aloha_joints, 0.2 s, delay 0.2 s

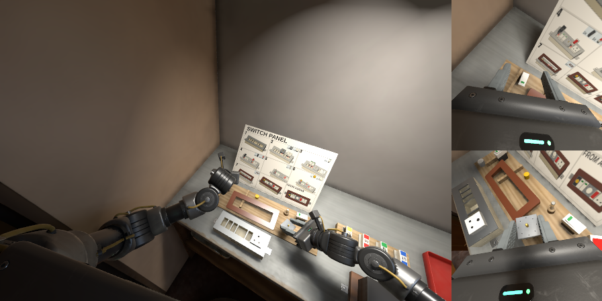R joints 24 41 -60 100 -22 -20 -135, 488 -139 73, 46 60 -65, 80 -60 0, 44. L joints 27 16 -53 94 30 -73 -148, 619 155 144, 70 10 -71, 14 -99 0, 64. Torso joints 934. Base. Camera 129 22 793, 68 20 -70, 28 -96 0
[0.466, 0.282, -0.926, 1.648, 0.524, -1.278, -2.587, 0.58, 0.427, 0.719, -1.054, 1.745, -0.385, -0.355, -2.364, 0.40, 0.934, 0.000, 0.000, 0.000]

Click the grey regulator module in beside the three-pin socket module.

[0.467, 0.282, -0.928, 1.648, 0.525, -1.278, -2.587, 0.58, 0.530, 0.603, -1.121, 1.823, -0.553, -0.426, -2.328, 0.31, 0.934, 0.000, 0.000, 0.000]
